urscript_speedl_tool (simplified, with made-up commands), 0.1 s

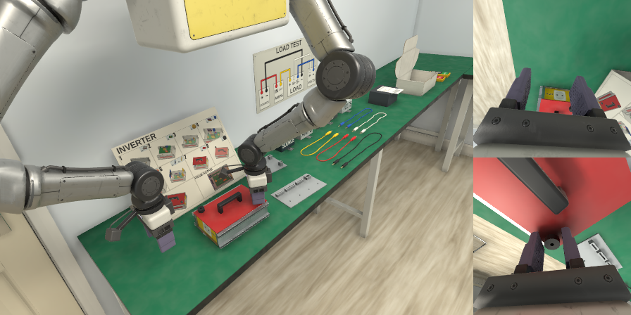R 6 610 762, 0 100 0, -11 0 99, 30. L -243 536 539, 1 100 0, -64 0 77, 60. Base. Camera 694, -5 52 86, 100 10 0

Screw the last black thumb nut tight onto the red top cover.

right: speedl(in_tool([0.000, 0.000, 0.000, 0.00, 0.00, -1.65]), a=5)
right: rq_move(175)
left: speedl(in_tool([0.000, 0.000, 0.000, 0.00, 0.00, 0.00]), a=5)
left: rq_move(93)
set_base([0.000, 0.000, 0.00])
